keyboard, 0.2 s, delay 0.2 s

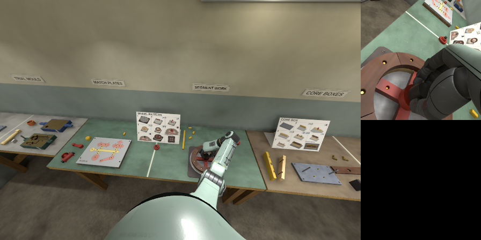R 204 852 459, 0 100 1, -99 -1 15, 25, tips 19 34 148, 31 78 150, 8 80 149, -14 51 67. Base. Head -9 45. Camera 955, 0 71 71, 100 0 0

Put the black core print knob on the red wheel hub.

> e16 x14 thumb -2 -12 6 index 1 6 2 middle 0 6 3 ring 0 1 0
